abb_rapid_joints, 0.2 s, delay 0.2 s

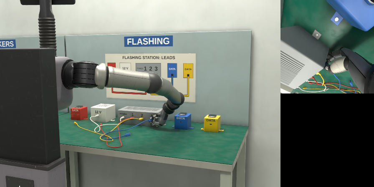R joints 78 52 76 50 146 70 -95, 562 -252 42, 21 96 -17, -13 -14 -98, 2, tips 8 34 103, 20 48 105, 5 49 106, -8 32 49. Torso joints 756. Base. Camera -1080 -850 452, 92 37 -15, 37 -93 -2
MoveAbsJ [77.6,51.8,75.6,50.2,146.5,70.1,-94.9], vmax, fine, tool0;
g_MoveTo 1.6;
Set_thumb [8.0,34.3,103.4];
Set_index [20.1,47.8,105.3];
Set_middle [5.2,49.4,106.3];
Set_ring [-8.2,31.8,48.9];
Set_torso [756.0];
Set_base [0.0,0.0,0.0];

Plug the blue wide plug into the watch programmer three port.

MoveAbsJ [78.0,54.9,75.7,55.4,146.0,67.3,-94.2], vmax, fine, tool0;
g_MoveTo 0.0;
Set_thumb [19.3,73.0,76.4];
Set_index [15.2,26.3,94.1];
Set_middle [3.4,25.7,91.7];
Set_base [0.2,0.0,0.0];
